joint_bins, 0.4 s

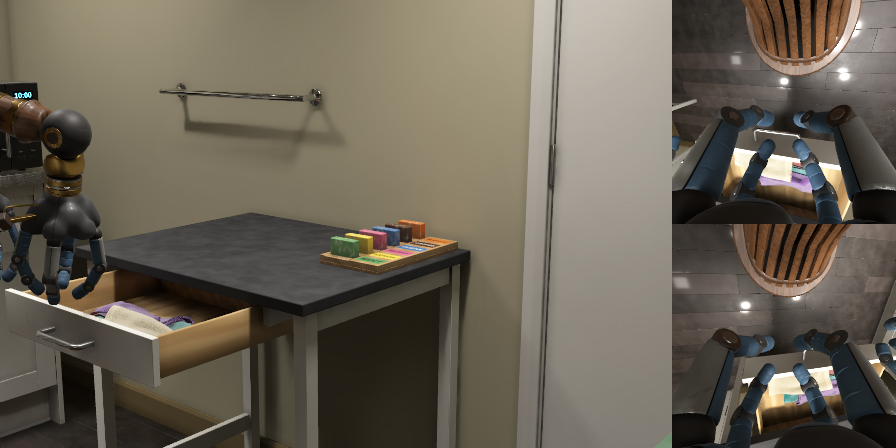R joints -85 58 144 125 -26 -86 -111, 317 -165 900, 1 20 -98, 71 69 15, 46, tips 0 -33 178, 33 0 179, 0 33 179, -33 0 179. L joints 71 45 -142 121 29 -73 32, 307 59 885, 0 -21 -98, -71 69 -15, 46, tips 0 33 179, 33 0 179, 0 -33 179, -32 0 179. Torso joints 603. Base. Camera -519 -1535 1327, 74 64 -20, 65 -76 0

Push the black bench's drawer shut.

127 129 130 130 130 128 127 60 128 128 128 128 128 128 128 128 128 128 128 128 129 128 126 130 126 128 129 60 128 128 128 128 128 128 128 128 128 128 128 128 128 130 128 128
